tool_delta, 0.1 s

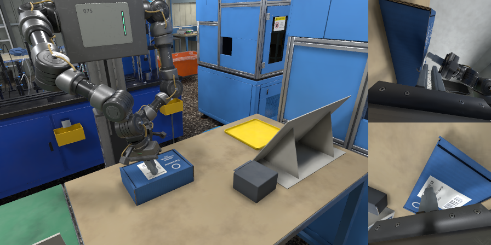R -133 543 735, 29 95 10, -93 25 28, 0. L -165 537 866, 27 7 -96, 1 -100 -7, 10. Base. Camera 633, -2 43 90, 100 4 0

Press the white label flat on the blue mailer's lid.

R485510488500499500501 L501513469500500499530 B500500500
